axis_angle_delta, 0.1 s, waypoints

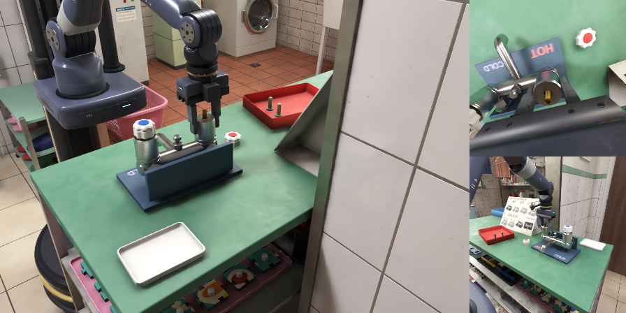R 596 103 119, 0 1 -100, 5 100 1, 49. Base. Camera 1280 -358 552, -66 53 -54, 63 78 1

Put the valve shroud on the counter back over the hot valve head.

position: 0.0 0.0 -0.2; rotation: -0.26 0.28 -0.92 0.7; gripper: 6.2
base: 0.0 0.0 -0.1
